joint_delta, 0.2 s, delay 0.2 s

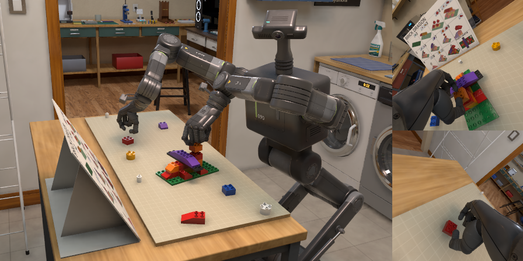R joints 130 44 -127 104 -100 95 -48, 518 -326 55, 0 0 -100, 21 -98 0, 14, tips 17 26 106, 17 68 107, 6 43 74, -10 40 66, -21 39 59. L joints 122 19 -97 121 72 -89 105, 433 1 103, 0 0 -100, -100 -5 0, 8, tips 18 -30 107, 18 -62 109, 7 -45 62, -10 -42 56, -22 -41 51. Torso joints 177. Base. Camera 1183 1042 642, -55 -76 -35, -82 57 4

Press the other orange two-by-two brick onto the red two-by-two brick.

Rt500500500i500500500m500500500r500500500l500500500 L497502495510487502505492t500493497i502510494m500500500r500499499l501501501 B500500500
